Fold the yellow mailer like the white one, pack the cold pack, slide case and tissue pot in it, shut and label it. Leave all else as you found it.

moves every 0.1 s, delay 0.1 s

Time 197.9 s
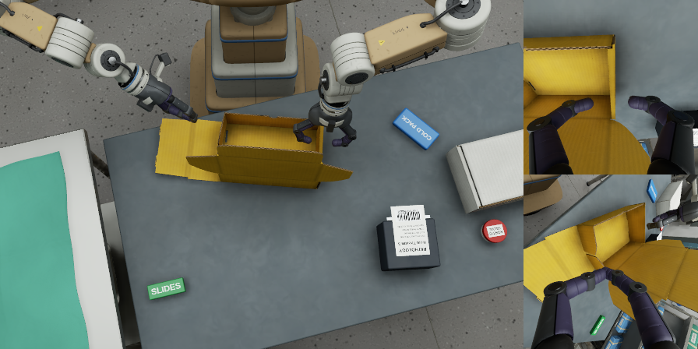C576 R456778353567569474562428469000t500486636i500491644e362736397 L528794344492596473600506492046t500532630i500469630e582709377

hold
Rt500504501i500495388
Rt500488509i500470412
Rt500466513i500474454
Rt500444510i500507498
Rt500448502i500573518
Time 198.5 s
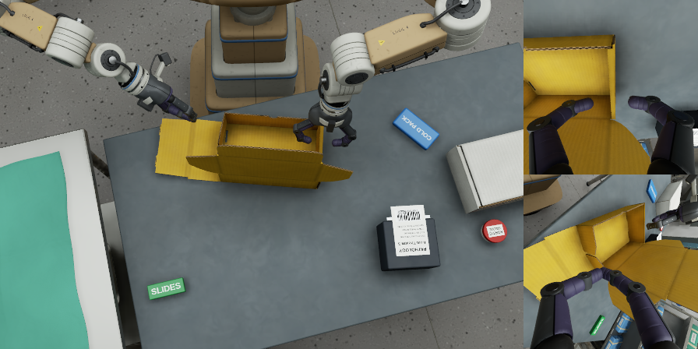C576 R456778353568569474562428469000t500473642i500483637e362735397 L528794344492596473600506492046t500532630i500469630e582709377

Rt500467495i500608532
Rt500486496
Ri500544490
Rt500500501
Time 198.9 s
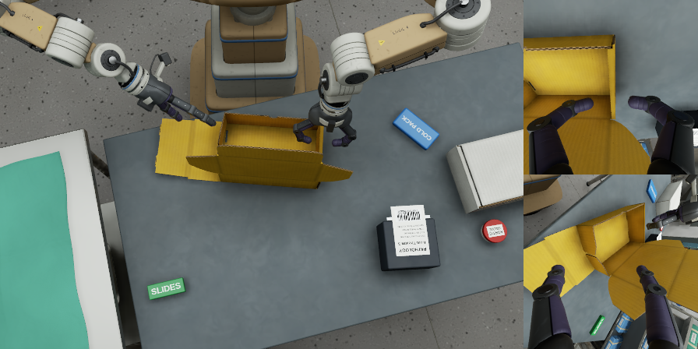C576 R456778353568569474562428469124t500421644i500561653e362735397 L528794344492596473600506492046t500532630i500469630e582709377

R499501501500501502500t500515501i500493499 L499498501500503500500
R496505500502502504500i500489500 L495496501501510499500
R492510499504503507500t500513500i500490500 L490493501501519498500
R488515498505505510500t500510499i500493499 L485491501502527498500
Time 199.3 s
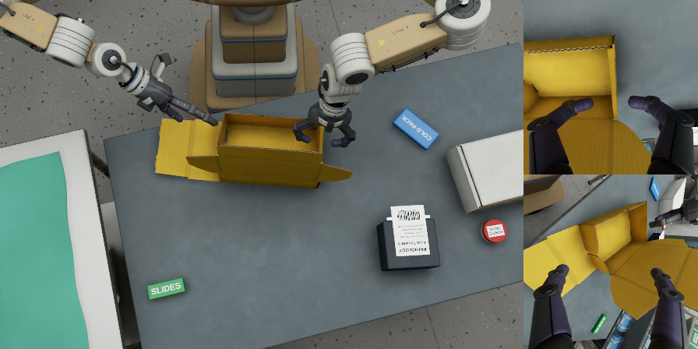C576 R455779353565571474563430468119t500432646i500567648e363735397 L527793344491596475599505486046t500532630i500469630e581709377

R486518497506506511500t500508500i500492499 L482490501502532497500
R486520497506506512500t500507500i500491499 L481491501501535497500
R485520496506507513500t500505500i500490500 L480494502501536498500
R486520497506507513500t500506500i500489500e514491484 L481499502501535499500
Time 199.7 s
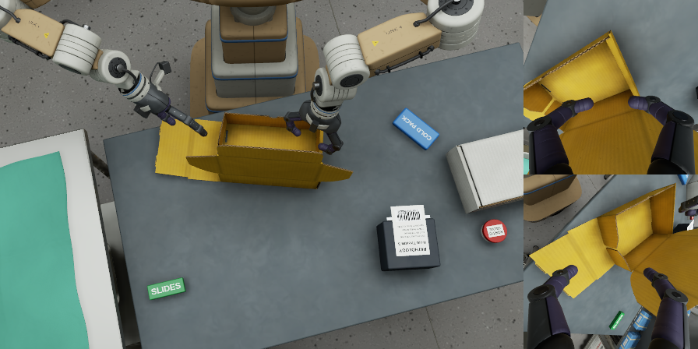C576 R449787351552582476570443457098t500442646i500557647e366735392 L520790344486597482583502444046t500532630i500469630e577706376

R486520497506507514500t500507500i500488498e514488483 L481505501500536500500
R485519497505507514500t500507501i500489495e516488483 L480511501499535501500
R485520497505507513500t500507500i500488488e517490484 L480517502499534502500
R485520496505507513500t500507498i500488486e518491484 L480521502498534502500
